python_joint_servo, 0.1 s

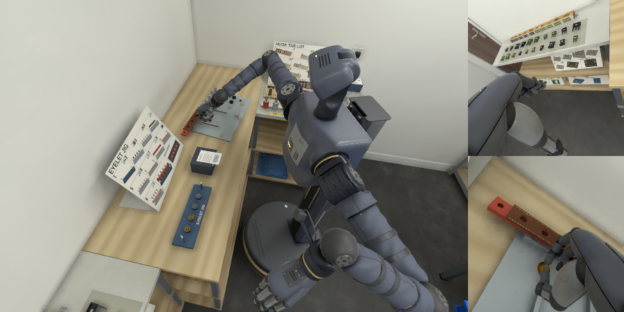R joints 58 93 -87 110 40 -46 77, 435 -527 59, 0 0 -100, 84 -54 0, 3, tips 18 33 106, 18 58 108, 7 44 64, -10 42 57, -22 41 52. L joints 127 111 -91 136 -98 94 -144, 327 442 316, 0 0 -100, -97 -26 0, 96, tips 15 12 123, 21 -106 124, 4 -106 125, -13 -107 122, -28 -104 102. Torso joints 698. Base. Camera 475 560 990, -13 -64 -76, -98 17 2
right.servo_j([1.017, 1.624, -1.510, 1.924, 0.700, -0.806, 1.336])
right.gripper.move(0.003)
right.move_thumb(0.018, 0.033, 0.106)
right.move_index(0.018, 0.058, 0.108)
right.move_middle(0.007, 0.044, 0.064)
right.move_ring(-0.010, 0.042, 0.057)
right.move_little(-0.022, 0.041, 0.052)
left.servo_j([2.221, 1.939, -1.581, 2.367, -1.711, 1.649, -2.511])
left.gripper.move(0.096)
left.move_thumb(0.015, 0.012, 0.123)
left.move_index(0.021, -0.106, 0.124)
left.move_middle(0.004, -0.106, 0.125)
left.move_ring(-0.013, -0.107, 0.122)
left.move_little(-0.028, -0.104, 0.102)
torso.move(0.698)
base.move(0.000, 0.000, 0.000)

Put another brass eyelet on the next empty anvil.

right.servo_j([1.050, 1.613, -1.451, 2.026, 0.733, -0.930, 1.321])
right.gripper.move(0.000)
right.move_thumb(0.018, 0.035, 0.105)
right.move_index(0.019, 0.053, 0.106)
left.servo_j([2.220, 1.938, -1.582, 2.366, -1.711, 1.648, -2.511])
